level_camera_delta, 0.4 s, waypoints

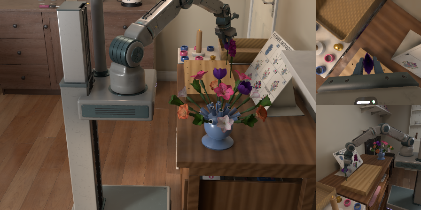R 379 740 2164, 26 94 23, 65 1 -76, 27. Base. Camera 889, 0 45 89, 100 0 0

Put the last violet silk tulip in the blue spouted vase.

R500488500500500500488 B500500500
